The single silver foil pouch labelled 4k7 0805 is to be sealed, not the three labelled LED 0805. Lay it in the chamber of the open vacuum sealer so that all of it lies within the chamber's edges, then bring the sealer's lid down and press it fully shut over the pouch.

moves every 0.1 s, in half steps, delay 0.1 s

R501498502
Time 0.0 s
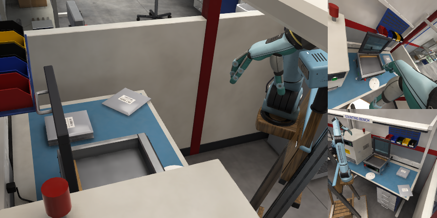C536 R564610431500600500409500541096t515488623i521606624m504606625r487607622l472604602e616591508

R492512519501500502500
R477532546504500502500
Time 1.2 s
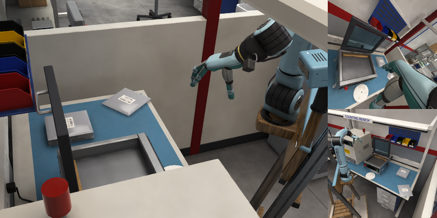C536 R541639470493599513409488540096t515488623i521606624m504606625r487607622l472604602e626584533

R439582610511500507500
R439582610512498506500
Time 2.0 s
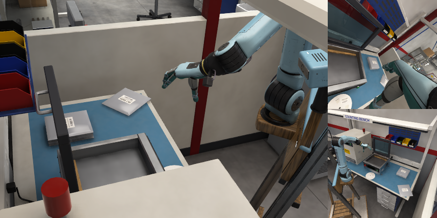C536 R522663503487596524410478537096t515488623i521606624m504606625r487607622l472604602e626583538

R439584610509500505500
R439582610509498505500
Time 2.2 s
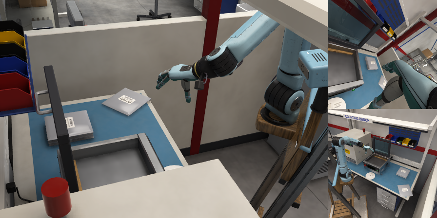C536 R517670512486595526410476536096t515488623i521606624m504606625r487607622l472604602e623584537

R439582610509498505500
R439582610508498504500
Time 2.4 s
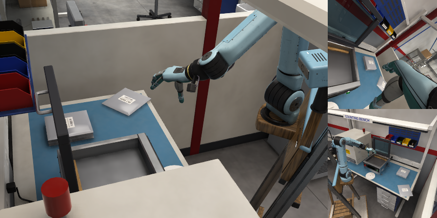C536 R510678523484594529410474535096t515488623i521606624m504606625r487607622l472604602e617584536

R439582610505500504500e429516479
R437582612504500505500
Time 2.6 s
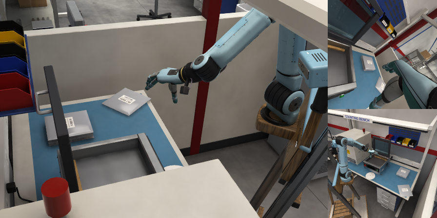C536 R505685531483593531410472534096t515488623i521606624m504606625r487607622l472604602e612586534

R439582610
R438582613
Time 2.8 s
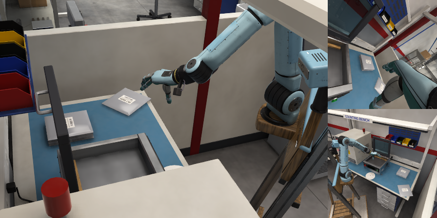C536 R501690538482593532410471534096t515488623i521606624m504606625r487607622l472604602e609586533

R438582613
R438582613498498501500
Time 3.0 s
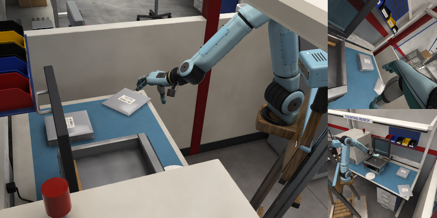C536 R495698549482593532411471534096t515488623i521606624m504606625r487607622l472604602e598590532

R438582613496498501500
R438582613493498501500
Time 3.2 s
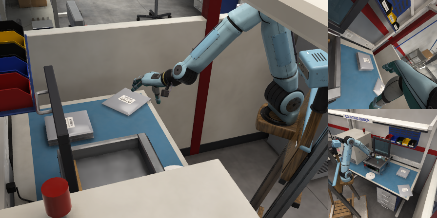C536 R491703555482593532410471534096t515488623i521606624m504606625r487607622l472604602e594591532

R438582613492500499500
R438582613490500500500
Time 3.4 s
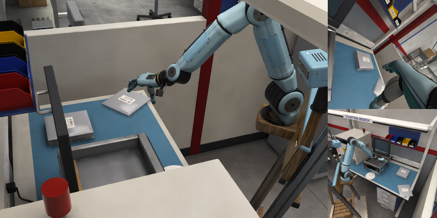C536 R486709564482594530410472534096t515488623i521606624m504606625r487607622l472604602e586595534

R438582613489500499500
R437580615487498500500
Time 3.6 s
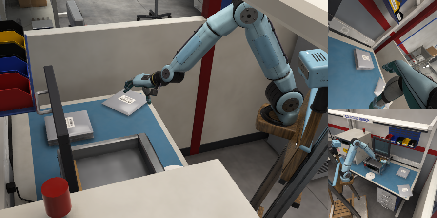C536 R481716573482595527410473535096t515488623i521606624m504606625r487607622l472604602e577599538

R437580615486498498500
R437580615483498498500
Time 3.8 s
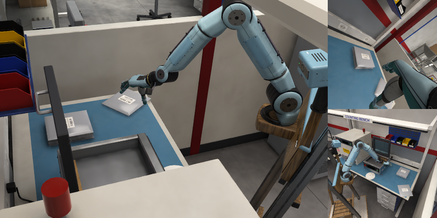C536 R476722582483596524410475535096t515488623i521606624m504606625r487607622l472604602e570604545

R437580615482498496500
R437580615479500496500
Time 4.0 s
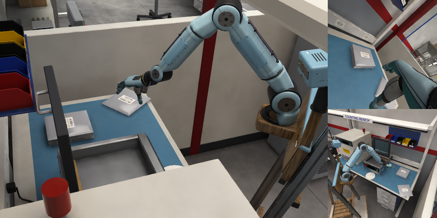C536 R471729590484597520409478536096t515488623i521606624m504606625r487607622l472604602e564609554

R435578616479500496500
R435578616479500496500
